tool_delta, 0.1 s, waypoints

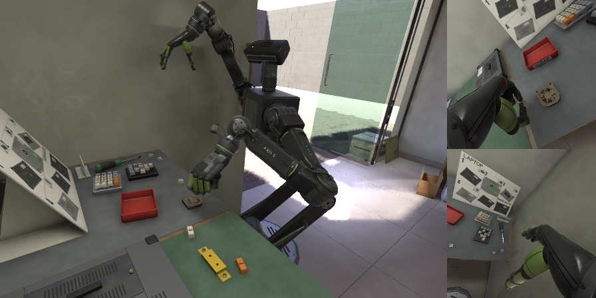R -175 56 1010, 0 100 0, -98 0 -22, 96, tips 15 -12 123, 21 106 124, 4 106 125, -13 107 122, -28 104 102. L -41 394 624, 1 100 -1, 83 -1 56, 5, tips 18 -31 107, 18 -57 108, 7 -44 72, -10 -40 64, -21 -40 57. Base. Camera 456, 2 37 93, 100 -4 0

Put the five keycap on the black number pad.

R500500500500500500500 L560484494501501535501t500500500i500500500m500500501r500500501l500500500 B500500500
